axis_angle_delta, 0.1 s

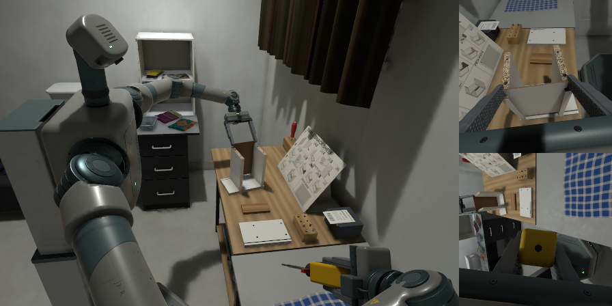R 569 -407 395, 0 72 -69, -15 -69 -71, 42. L 585 519 230, 16 -75 -64, -97 -22 1, 119. Base. Camera 272 -763 909, 16 85 -50, 99 -16 4

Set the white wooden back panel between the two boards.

right position: 0.0 0.0 0.1; gripper: 3.2
left position: -0.1 0.1 -0.4; rotation: 0.62 0.71 -0.33 0.3; gripper: 10.9
base: 0.0 0.0 0.0
